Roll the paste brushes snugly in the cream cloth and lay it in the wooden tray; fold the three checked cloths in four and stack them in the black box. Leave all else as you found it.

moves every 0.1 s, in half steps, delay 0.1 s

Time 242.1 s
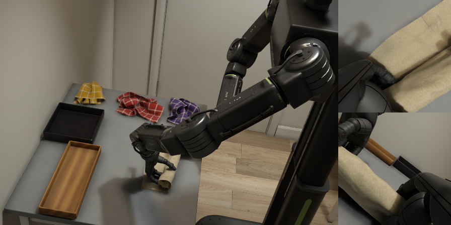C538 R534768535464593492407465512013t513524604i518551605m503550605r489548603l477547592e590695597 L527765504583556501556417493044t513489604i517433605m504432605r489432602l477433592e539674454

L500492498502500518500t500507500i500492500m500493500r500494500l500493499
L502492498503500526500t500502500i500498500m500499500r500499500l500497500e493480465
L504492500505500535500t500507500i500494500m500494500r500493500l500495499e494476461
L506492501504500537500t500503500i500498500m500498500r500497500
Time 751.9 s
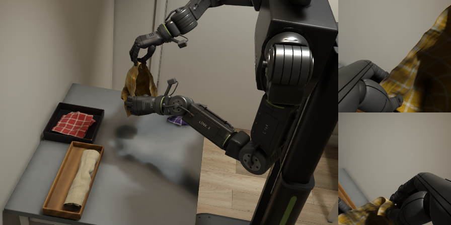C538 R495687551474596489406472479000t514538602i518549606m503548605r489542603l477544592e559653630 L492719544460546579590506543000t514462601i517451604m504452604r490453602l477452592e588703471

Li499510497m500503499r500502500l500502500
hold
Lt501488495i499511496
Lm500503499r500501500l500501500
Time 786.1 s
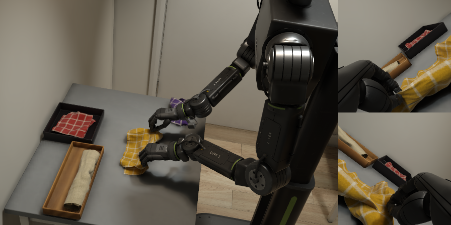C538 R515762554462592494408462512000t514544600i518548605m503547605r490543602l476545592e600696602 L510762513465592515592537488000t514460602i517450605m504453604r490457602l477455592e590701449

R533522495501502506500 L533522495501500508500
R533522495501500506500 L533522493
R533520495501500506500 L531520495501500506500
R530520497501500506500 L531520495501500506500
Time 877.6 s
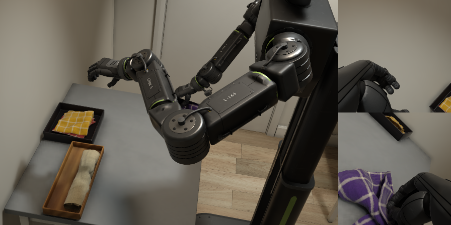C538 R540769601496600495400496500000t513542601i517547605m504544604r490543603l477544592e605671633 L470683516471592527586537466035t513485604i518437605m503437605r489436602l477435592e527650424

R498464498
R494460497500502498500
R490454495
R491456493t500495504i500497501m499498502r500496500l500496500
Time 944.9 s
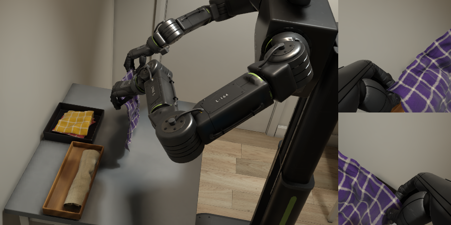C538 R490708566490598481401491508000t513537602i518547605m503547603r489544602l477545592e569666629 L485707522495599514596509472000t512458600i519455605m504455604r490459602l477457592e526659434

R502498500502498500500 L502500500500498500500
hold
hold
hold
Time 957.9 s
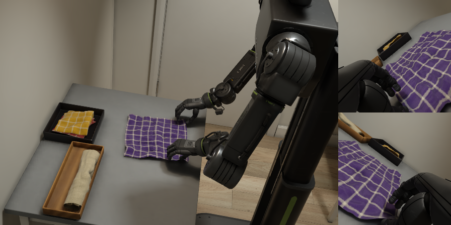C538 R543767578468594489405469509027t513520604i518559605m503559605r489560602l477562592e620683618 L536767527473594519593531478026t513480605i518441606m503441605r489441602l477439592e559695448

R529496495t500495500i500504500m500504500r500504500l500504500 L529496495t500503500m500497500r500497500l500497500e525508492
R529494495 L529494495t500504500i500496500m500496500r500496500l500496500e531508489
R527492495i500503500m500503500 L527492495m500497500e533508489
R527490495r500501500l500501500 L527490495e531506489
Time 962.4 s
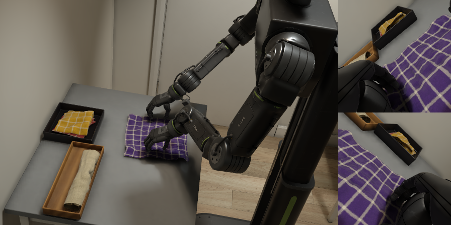C538 R517767578497600495400497500039t512513604i518565605m503566605r489566602l477567592e592684621 L517767536498600505600502496039t513487605i518435606m503435605r489434602l477432592e565699463

R502522498 L502520498
L502514498
hold
hold
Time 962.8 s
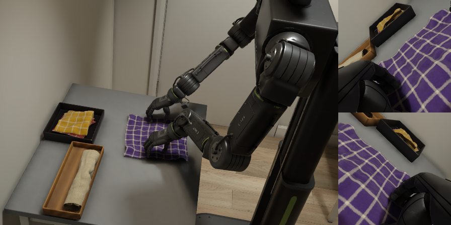C538 R517770578498600494400498500039t512513604i518565605m503566605r489566602l477567592e591685619 L517770536498600505600502496039t513487605i518435606m503435605r489434602l477432592e565700465

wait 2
R502500498
R502502498 L500502498
R502504498 L500504498
R502506498 L500506500
L502506498
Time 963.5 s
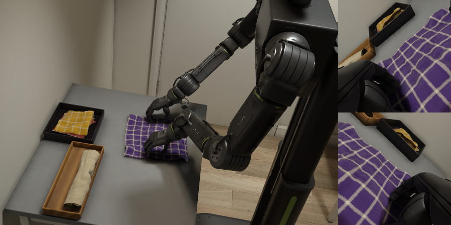C538 R517771578498600494400498500039t512513604i518565605m503566605r489566602l477567592e591686619 L517771536498600505600502496039t513487605i518435606m503435605r489434602l477432592e565700465

R500506498 L502506498
R500506498 L502506498
R500506498 L502506498
R502506498t500503500i500499500m500499500r500496500l500496500 L500506498t500496500i500503500m500501500r500505500l500504500
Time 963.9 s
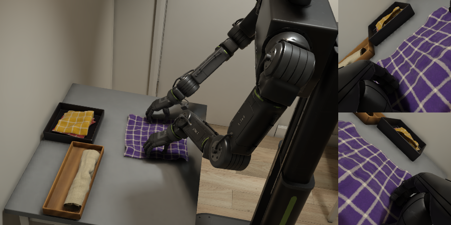C538 R517772578498600494400498500040t512513604i518565605m503566605r489566602l477567592e591686618 L517772536498600505600502496039t513487605i518435606m503435605r489434602l477432592e565700466

Rt501512499i500494500m501497500r500494500l500495500 Lt501489498i500506499m500503499r500507500l500507500
R502504500t502519497i500490499m501495499 Lt501483497i500510498m500505499
R500504500t502522495i500489498m500493499r500497500l500497500 L500504500t501483496i500508498m500505499r500504500l500504499
Rt501516496i500491498m500493499r500496500l500495500 L500502500t501485496i500508498m500506499r500503500l500504500
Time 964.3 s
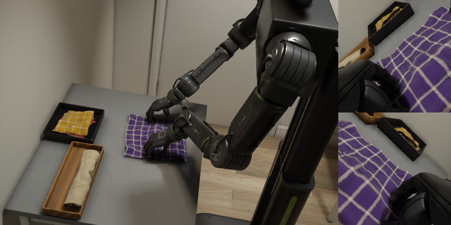C538 R517772578498600495400498500026t513522603i518560605m504563605r489560602l477563592e591686618 L518772536498600505600502496026t513478603i518441605m503437605r489440602l477438592e565700466

Rt500505499i500496499m500494500r500495500l500494500 Lt500494499i500504500r500504500l500504500
R504502498t500497502i500500501r500495500l500494500 L504502498t500501502i500501501m500503501r500504500l500504500
Rt499494503m500498501r500495500l500495500 Lt499506502r500504500l500504500
Rt499494502r500496500 L502504498t499505502m500501501r500504500l500504500
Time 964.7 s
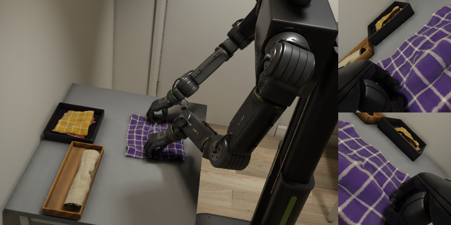C538 R517772578497600495400497500006t514535601i518552604m504556604r489555602l476557592e591686618 L517772536498600505600503496009t514467601i518448604m503443604r489445602l477443592e565700466

R502504498t499495501r500497500l500497500 Lt500504501m500501501
Rt500496501r500498500 Lt500504501i500499500r500502500
Rt500496501i500501500m500500501 Ll500501500
L502504498t500504502i500498501
Rt500496501 Lt500504502
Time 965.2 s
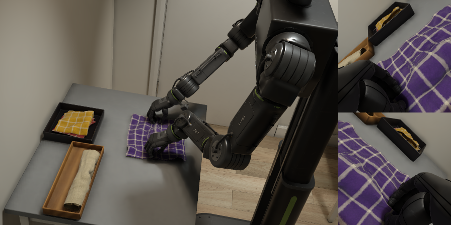C538 R517772578497600495400497500012t513529603i518554604m504554604r489551602l476552592e591686618 L517772536497600505600503496013t513471603i518446605m503444604r489449602l477447592e565700466

Rt500496501m500501501 Lt500505501m500499501l500499500
Rt500494502i500502501m500502502r500503500l500503500 Lt500506501i500498500r500497500l500497500
Rt500493502i500503501m500503501r500507500l500507500 L502504498t500508501i500497500m500498501r500494500l500494500
Rt500492501i500503500m500504501r500507500l501507500 Li500496500r500493500l500494500
Rt499492501i500503500m500504501 Lt499507501m500497501
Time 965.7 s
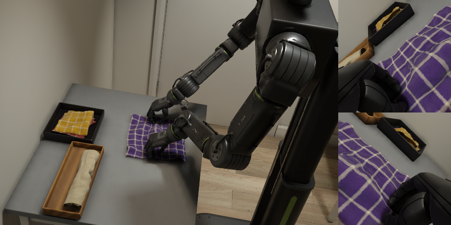C538 R517772578497600495400497500014t513528603i518555605m504554604r489554602l476555592e591686618 L517772536497600505600503496016t513473603i518444605m503444604r489446602l477444592e565700466

Rt499491501m500504501 Lt499507501i500499500l500498500
Rt500498501i500499500m500502501r500495500l500496500 Lt500501501i500501500m500499501r500504500l500504500
R504504500t500507499i500495499m500499500l500495500 Lt500492499i500505499m500502500r500506500l500505500
Rt501515496i500491498m500497499 Lt501485496i500509498m500504499
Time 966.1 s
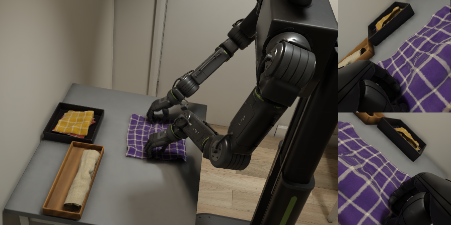C538 R517772578497600495400497500019t513525603i518557605m504556604r489555603l477557592e591686618 L517772536498600505600503496020t513475604i518443605m503444605r489444602l477443592e565700466

R502504500t502518494i500491497m500496499 Lt502482494i500509498m500505499l500502500
Rr500499500l500499500 Li500507498m500504499r500502500l500502500
Rt501507498i500496499m500497500r500498500l500498500 Lt501493497i500505499m500503500r500503500l500503500
R504504498 Lt500494498
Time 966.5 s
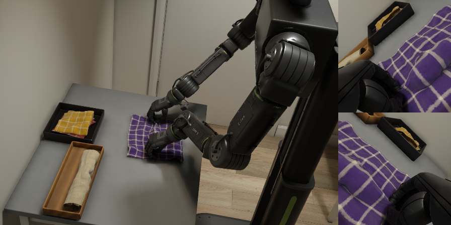C538 R517772578497600495400497500000t514539600i518550603m504553603r489552602l477554592e591686618 L517772536498600505600503496000t514462600i518450603m503448603r489448602l477446592e565700466

Ri499495499m500497500l500498500 L502504498t500495498m500502500r500502500l500502500
Rt500504498r500498500l500498500 L502504498t500497499i499504499m500502500r500502500l500502500
Rt500502500i500496500m500499501l500498500 Lt500500501i499502500m500501501
Rt500499501i500498500 Lt499503502i500501500
Rt500497501i500499500l500498500 Lt499504502i500499500m500500501r500501500l500501500
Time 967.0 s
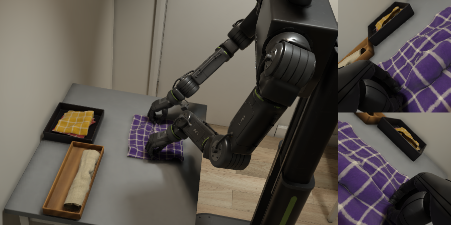C538 R517772578497600495400497500000t514538601i517550604m504550603r489549602l477551592e591687617 L517772536497600505600503496000t514463601i517450604m503449604r489451602l477450592e565700466

Rt500504499i500495499m500498500r500499500 Lt500498500i500502500m500501501r500502500l500502500
Rt501506498i500495499 L502506498t500494498i500504499m500502500
Rt501510496i500493498m500497500 Lt501489495i500507498m500503500
Rt501511495i500492497r500499500l500499500 Lt501488494i500507497m500504499r500501500l500501500
L504504498t501488494
Rt501511495m500498499r500499500l500499500
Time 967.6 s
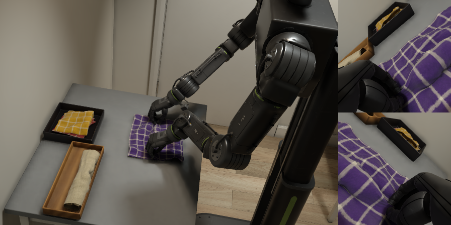C538 R517772578497600494400497500000t514538601i518549604m504549603r489547602l477549592e591687617 L517772536497600505600503496000t514463602i518452604m503451604r489453602l477452592e565700467

hold
Rm500498500 Lt501488495
Rr500499500l500499500 L502504498
hold
Rm500498500 Li499508498
Ri499491497
hold
Rt501511495 L502506496t501487494i500508497m500504499r500501500l500501500
Rt501512495
hold
Rr500499500l500499500
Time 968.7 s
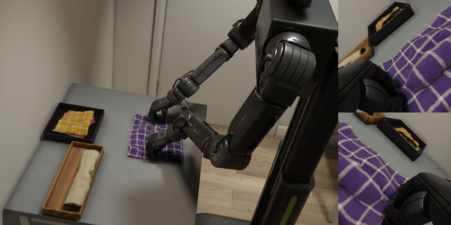C538 R517772578497600494400497500000t514539602i518549604m504547603r489546602l477547592e591686617 L517772536497600505600503496000t513463602i518452604m503452604r489455602l477453592e565700467

R502500500i499490497 L502500496
R502490500m500498499 L502490496
R502478500 L502478496
R502468498t501513494m500497499 L500466498
R502460498498500500500 L500460498
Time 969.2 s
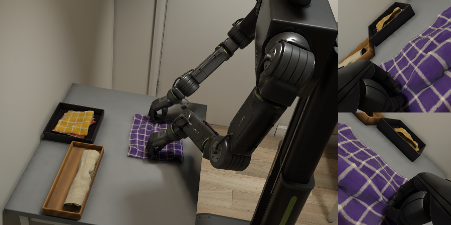C538 R517771578498600494400498500000t514538602i517549605m503546603r489545602l477546592e591686618 L517771536498600505600502496000t514463602i518452604m503452604r489455602l477453592e565700466

R502458498r500499500l500499500 L500460498500498498500
R502458500i500490496 L500458498
R500456500 L500456500500500498500
R500454500 L500454500
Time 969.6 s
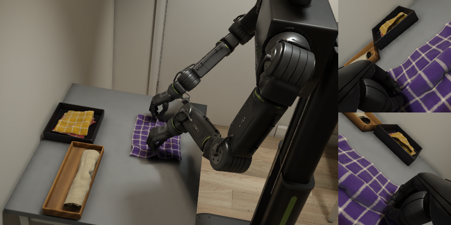C538 R517764578498600494400498500000t514539602i518549605m503546604r489544602l477546592e592683622 L517764536498600505600502496000t514463602i518452604m503452604r489455602l477453592e565700463

R500452498 L500452498502502500500
R500450498 L500452498502502500500e487496485
R500450498500502500500 L498450498
R500450500 L498452500502502500500
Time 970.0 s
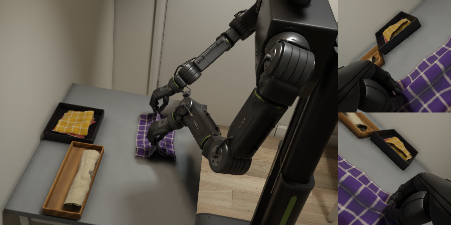C538 R517757578498600494400498500000t514539602i518549605m503546604r489544602l477545592e592680625 L517757536499600506600502495000t514463602i518452604m503452604r489455602l477453592e565699461

R500452500 L498452500
R500454500500502498500 L496454502502502498500
R498458500 L496456502502504498500
R496458502500504498500 L492460501502504498500
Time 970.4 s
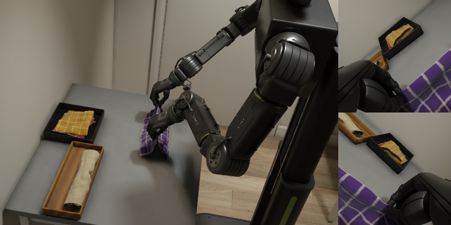C538 R516749579498600494400498501000t514539602i518549605m503546604r489544602l477545592e592677628 L516749536499600507600501494000t514463602i518452604m503452604r489455602l477453592e563699459

R494460503500504498500e488480515 L490462503502504498500
R493462505500504498500 L487462505504504498500
R491464505500504498500 L485464505504504498500
R489464507500504498500 L483464506504506498500
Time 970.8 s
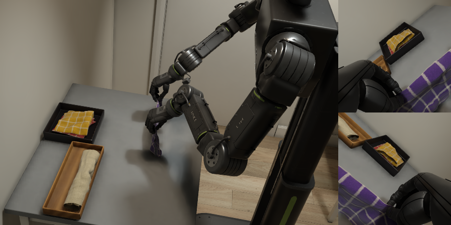C538 R515743579499600494400499503000t514539602i518549605m503546604r489544602l477545592e591674630 L514743537500600508600500492000t514463602i518452604m503452604r489455602l477453592e561698459

R489466507500504498500 L481466506
R489472505500504500500 L483472506502504498500
R494482503
R498490500500502500500
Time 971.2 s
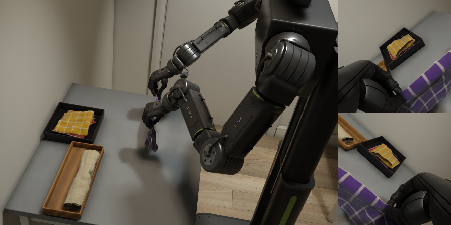C538 R514739581500600494400500505000t514539602i518549605m503546604r489544602l477545592e590672632 L512739538501600510599500490000t513463602i518452604m503452604r489455602l477453592e559697459

hold
L500498498
hold
hold
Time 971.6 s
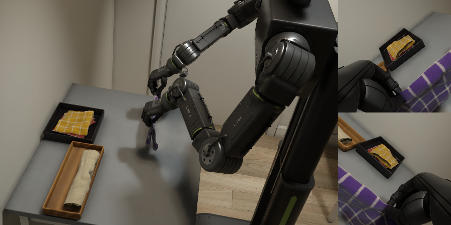C538 R513738581500600494400500506000t514539602i518549605m503546604r489544602l477545592e590672632 L511738539502599510599499489000t513463602i518452604m503452604r489455602l477453592e558697459

hold
hold
hold
hold
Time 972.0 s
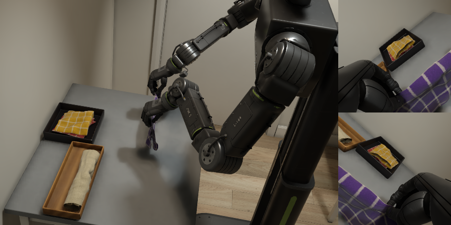C538 R513738581500600494400500506000t514539602i518549605m503546604r489544602l477545592e590672632 L511738539502599510599499489000t513463602i518452604m503452604r489455602l477453592e558697459

hold
hold
hold
L502498498
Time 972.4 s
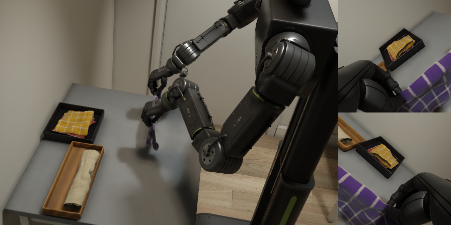C538 R513738581500600494400500506000t514539602i518549605m503546604r489544602l477545592e590672632 L511738539502599510599499489000t513463602i518452604m503452604r489455602l477453592e558697459

hold
hold
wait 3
R485498507500502500500 L481498506502504500500
R468498515500504500500 L463498512502506500500e471488511
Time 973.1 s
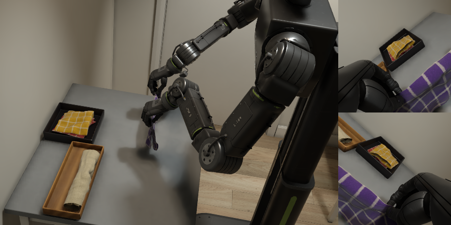C538 R513738581500600494400500506000t514539602i518549605m503546604r489544602l477545592e590672632 L511738539502599510599499489000t513463602i518452604m503452604r489455602l477453592e558697459

R456496522500506500500 L446498519504508500500e460484518
R449496525500508502500 L440496522504508500500
R449496525500508502500 L439496524504508500500
R449496527500508502500 L439496524504508500500
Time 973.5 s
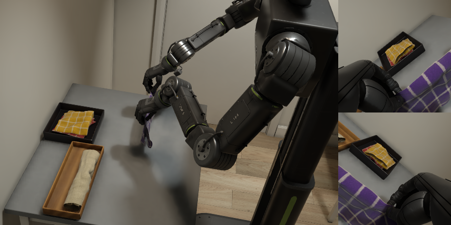C538 R507738584500600493400500509000t514539602i518549605m503546604r489544602l477545592e587672631 L504738542502599511599499486000t513463602i518452604m503452604r489455602l477453592e553695461

R451496525500508500500 L440496522504510500500
R449496525500508500500 L439496524504510500500
R449496525500508500500 L440496522504510500500
R447496525 L438496522504508500500
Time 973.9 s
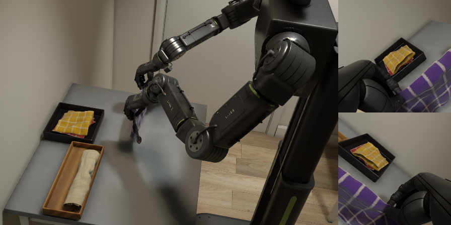C538 R499737588499600493401500513000t514539602i518549605m503546604r489544602l477545592e583672630 L494737546503599513598499481000t513463602i518452604m503452604r489455602l477453592e547692466

R449496525500506502500 L437494524504508500500
R451496525500508502500 L442496520504508500500
R466496517 L458496516
R481496508
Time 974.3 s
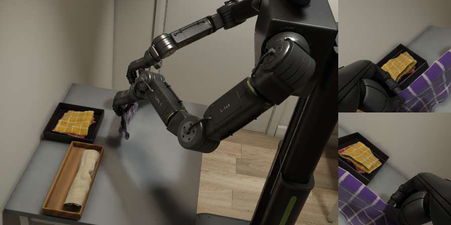C538 R491737593499600493401500517000t514539602i518549605m503546604r489544602l477545592e578673628 L484737550504599514597500476000t513463602i518452604m503452604r489455602l477453592e542689471

hold
hold
hold
hold
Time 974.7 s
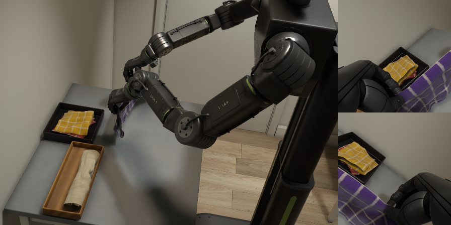C538 R488737594498600493402500518000t514539602i518549605m503546604r489544602l477545592e577673627 L481737551504599515597500475000t513463602i518452604m503452604r489455602l477453592e541687473

hold
hold
hold
hold
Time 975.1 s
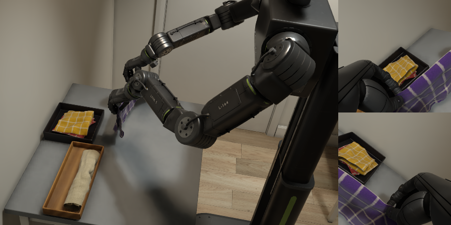C538 R488737594498600493402500518000t514539602i518549605m503546604r489544602l477545592e577673627 L481737551504599515597500475000t513463602i518452604m503452604r489455602l477453592e541687473

R502496498e493500505 L502496498e492504497
Re493506509 Le488512495
Re495516512 Le487524493
Re497524512 Le489532493
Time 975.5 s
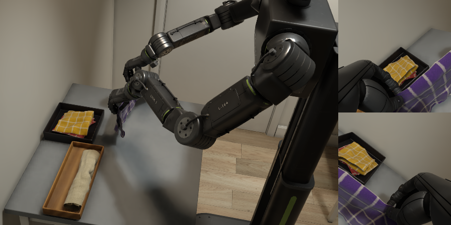C538 R488737594498600493402500518000t514539602i518549605m503546604r489544602l477545592e576673628 L481737551504599515597500475000t513463602i518452604m503452604r489455602l477453592e540688472

Re497528512 Le489538493
Re497530514 Le488540495
Re497532514 L502498496e486542495
Re497534512 Le486542497
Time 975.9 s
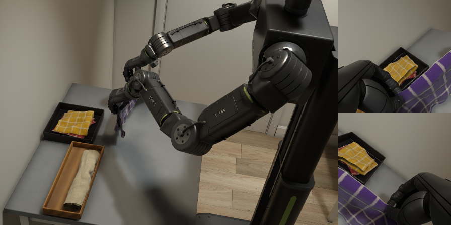C538 R488737594498600493402500518000t514539602i518549605m503546604r489544602l477545592e576677630 L481737551504599515597500475000t513463602i518452604m503452604r489455602l477453592e538693471

Re497532510 Le488538497
R502500498e495528508 Le488534499
Re495522506 Le490526501
L502500498
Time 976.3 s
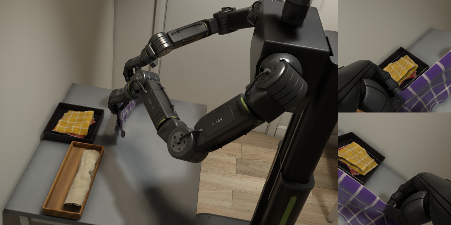C538 R488737594498600493402500518000t514539602i518549605m503546604r489544602l477545592e576682632 L481737551504599515597500475000t513463602i518452604m503452604r489455602l477453592e537700470

hold
hold
hold
hold
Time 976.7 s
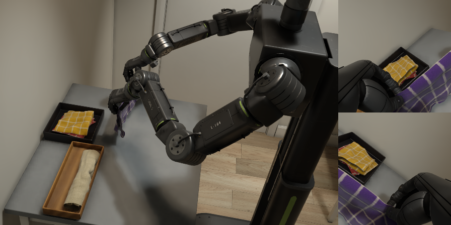C538 R488737594498600493402500518000t514539602i518549605m503546604r489544602l477545592e576683633 L481737551504599515597500475000t513463602i518452604m503452604r489455602l477453592e536702470

hold
R496498524 L493498525
R489498551 L485498551
R485498571502500500500 L481498572502502500500
R484500579 L480500578e479468574
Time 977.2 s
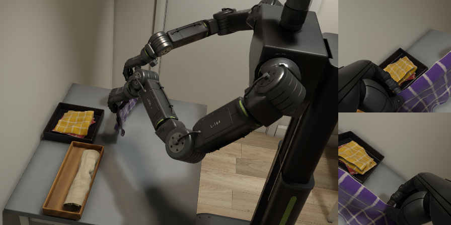C538 R487737597498600493402500518000t514539602i518549605m503546604r489544602l477545592e576682633 L480737554504599515597500475000t513463602i518452604m503452604r489455602l477453592e535701473

R485500575502502500500 L482500577e473460570
R485500571 L481500568502500500500e471452565
R486500563 L482500562e474448564
R488500561 L484500559502502500500e480446562
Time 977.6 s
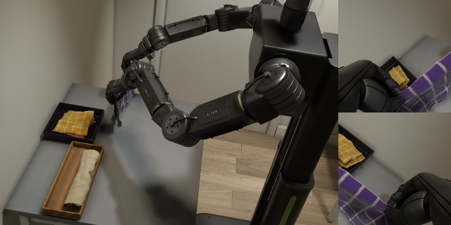C538 R485737609499600493402500519000t514539602i518549605m503546604r489544602l477545592e577680636 L477737567504599515597500474000t513463602i518452604m503452604r489455602l477453592e532696485

R488502557 L486502557502502500500e484446565
R491504553502502500500 L489502553e492450563
R491510549 L489508549504502500500e498452564
R491516545 L491514545e505456567
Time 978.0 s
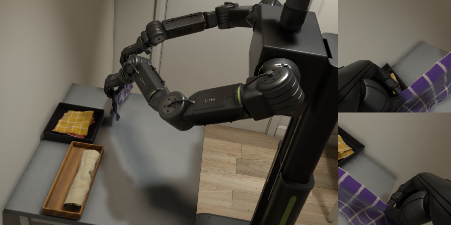C538 R482738619499600493402500519000t514539602i518549605m503546604r489544602l477545592e577678637 L474738576505599516596499473000t513463602i518452604m503452604r489455602l477453592e529687494

R494522540 L492522537504502500500e512460565
R497528532 L495526530504502500500e516466562
R504530520501500508500 L502526518505502507500e513486533
R513528509503500514500 L511524507509504513500e506506503
